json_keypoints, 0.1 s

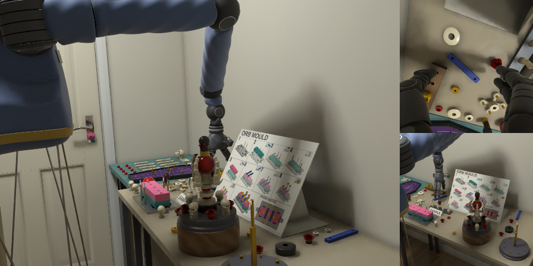R 748 115 66, -1 0 -100, -95 -32 1, 132, tips 0 -78 177, 15 75 178, -15 76 178. Base. Camera 53 -1442 505, 37 92 -15, 92 -38 -5
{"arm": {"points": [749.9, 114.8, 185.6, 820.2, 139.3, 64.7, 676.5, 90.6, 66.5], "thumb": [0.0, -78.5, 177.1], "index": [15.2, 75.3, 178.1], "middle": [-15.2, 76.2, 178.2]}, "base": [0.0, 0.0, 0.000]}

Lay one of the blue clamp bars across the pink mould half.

{"arm": {"points": [750.9, 119.4, 186.3, 802.5, 162.5, 65.8, 697.0, 77.0, 66.7], "thumb": [0.0, -72.4, 176.6], "index": [15.2, 63.1, 178.1], "middle": [-15.2, 64.4, 178.2]}, "base": [0.1, -0.1, 0.000]}
